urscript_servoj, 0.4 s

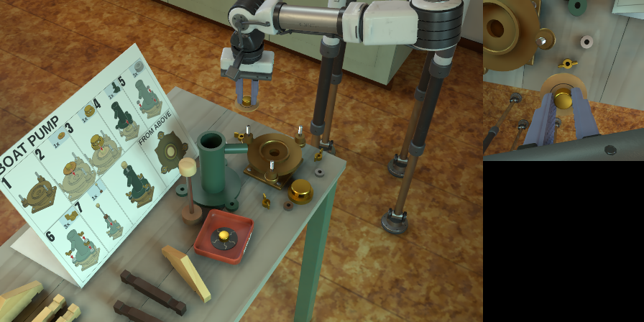R joints -18 103 96 118 82 79 -108, 569 -280 882, 1 0 -100, 16 -99 0, 20. Torso joints 616. Camera 1557 1 1787, -65 -19 -74, -29 96 0
servoj([-0.3088, 1.7897, 1.6814, 2.0584, 1.4335, 1.3785, -1.8823])
rq_move(208)
set_torso([0.616])

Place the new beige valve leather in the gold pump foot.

servoj([-0.5237, 1.7855, 1.6587, 2.0121, 1.4178, 1.4105, -1.6244])
rq_move(254)
set_torso([0.615])
